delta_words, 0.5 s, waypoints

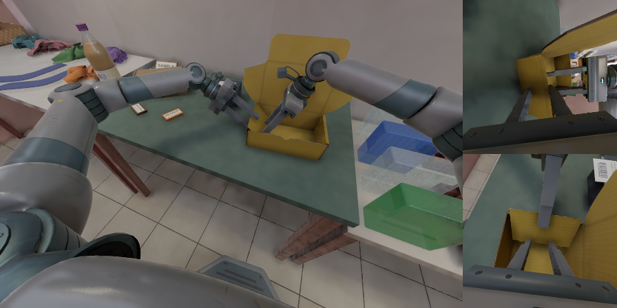R 143 415 497, -40 91 12, 28 0 96, 46. L 80 398 515, 80 55 -23, 53 -84 -16, 46. Base. Head 17 49. Camera 464, 0 76 65, 100 0 0

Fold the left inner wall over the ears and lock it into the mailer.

R left 31 down 23 away 9 tipaway 0 L right 0 tipaway 0 B500500500
